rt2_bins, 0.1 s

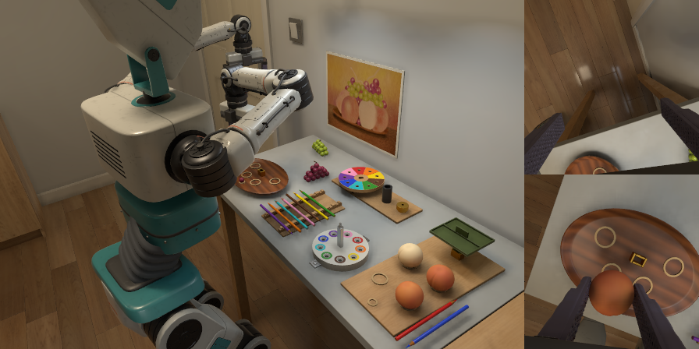R 386 124 102, 0 0 -100, 9 -100 0, 54. L 589 340 195, 0 0 -100, 93 -36 0, 128. Base. Camera -291 -864 702, 52 69 -50, 76 -64 -9

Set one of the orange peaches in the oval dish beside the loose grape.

0 128 128 120 128 128 128 168 128 128 128 128 128 128 0 128 128 128
